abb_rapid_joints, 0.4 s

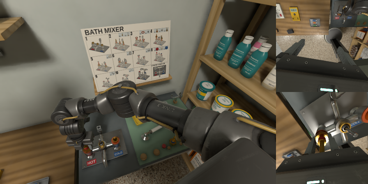R joints 74 -14 -101 55 -76 -9 2, 501 69 100, 0 0 -100, -38 -92 0, 38. L joints 152 37 -123 123 -71 44 147, 400 271 531, 0 0 -100, -39 -92 0, 110. Torso joints 931. Base. Head -27 43. Camera 124 -37 767, 65 -33 -69, -46 -89 0
T_ROB_R: MoveAbsJ [73.9,-14.0,-100.7,55.5,-75.7,-9.1,2.4], vmax, fine, tool0;
T_ROB_R: g_MoveTo 38.5;
T_ROB_L: MoveAbsJ [152.1,36.6,-122.7,123.2,-71.2,44.4,146.8], vmax, fine, tool0;
T_ROB_L: g_MoveTo 110.0;
Set_torso [930.7];
Set_base [0.0,0.0,0.0];
Set_head [-27.3,43.4];

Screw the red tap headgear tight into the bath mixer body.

T_ROB_R: MoveAbsJ [73.8,-14.1,-100.5,55.1,-75.9,-9.3,52.1], vmax, fine, tool0;
T_ROB_R: g_MoveTo 28.1;
T_ROB_L: MoveAbsJ [152.1,36.5,-122.7,123.1,-71.2,44.4,146.7], vmax, fine, tool0;
Set_base [0.2,0.0,0.0];
Set_head [-27.1,43.4];
